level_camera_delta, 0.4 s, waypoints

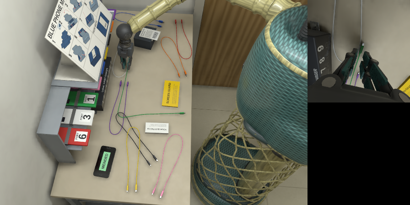R -156 1343 1085, -2 99 -12, 99 0 -17, 17. Base. Camera 1396, 0 85 52, 100 0 0

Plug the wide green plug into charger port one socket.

R502507505481500503500 B500500500
